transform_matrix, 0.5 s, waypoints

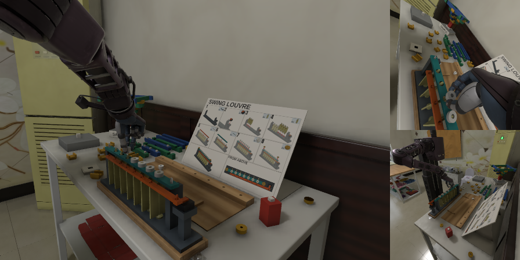R 391 -215 944, 0 0 -100, 77 64 0, 12, tips 12 25 104, 20 51 105, 5 48 105, -8 35 47, -18 35 43. Base. Camera 107 -790 1143, 66 71 -23, 74 -68 2
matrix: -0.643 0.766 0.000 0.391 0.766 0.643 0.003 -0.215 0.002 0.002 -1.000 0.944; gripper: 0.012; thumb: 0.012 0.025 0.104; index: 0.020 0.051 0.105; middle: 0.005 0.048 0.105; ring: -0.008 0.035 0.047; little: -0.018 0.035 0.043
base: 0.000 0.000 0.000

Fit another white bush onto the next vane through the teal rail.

matrix: -0.637 0.771 -0.005 0.393 0.771 0.637 0.003 -0.216 0.005 -0.002 -1.000 0.938; gripper: 0.000; thumb: 0.014 0.038 0.101; index: 0.019 0.043 0.102; middle: 0.004 0.043 0.103; ring: -0.008 0.035 0.048; little: -0.018 0.034 0.043
